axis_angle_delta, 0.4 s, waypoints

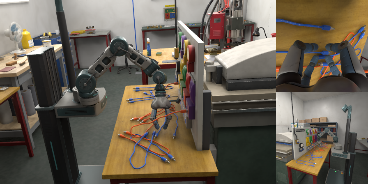R 531 -246 847, -2 -41 -91, -75 -59 29, 36, tips 0 -28 157, 27 0 158, 0 27 157, -28 0 158. Base. Camera 521 -1462 1522, -8 93 -36, 100 5 -7

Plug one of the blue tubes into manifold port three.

position: -0.6 1.7 -2.4; rotation: 0.05 0.19 -0.98 2.6; gripper: 3.6; thumb: 0.0 0.0 0.0; index: 0.0 0.0 0.1; middle: 0.0 0.1 0.0; ring: 0.1 0.0 0.0
